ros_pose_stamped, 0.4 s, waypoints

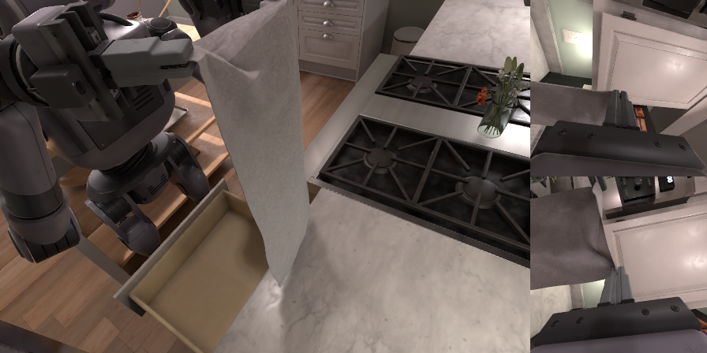R 613 -132 1421, 88 47 0, 0 0 100, 2. L 611 40 1413, 95 -29 12, -11 3 99, 2. Camera 833 -293 1537, -45 50 -74, 83 55 -13
right_pose: {position: {x: 0.6126, y: -0.1324, z: 1.4205}, orientation: {x: 0.362, y: 0.606, z: 0.609, w: 0.363}}
right_gripper: {position: 0.0018}
left_pose: {position: {x: 0.6111, y: 0.0404, z: 1.4133}, orientation: {x: 0.534, y: 0.396, z: 0.444, w: 0.600}}
left_gripper: {position: 0.0018}

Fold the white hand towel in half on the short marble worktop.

right_pose: {position: {x: 0.5879, y: -0.1324, z: 1.3976}, orientation: {x: 0.361, y: 0.606, z: 0.609, w: 0.362}}
right_gripper: {position: 0.0001}
left_pose: {position: {x: 0.5873, y: 0.0418, z: 1.3913}, orientation: {x: 0.534, y: 0.396, z: 0.445, w: 0.601}}
left_gripper: {position: 0.0004}
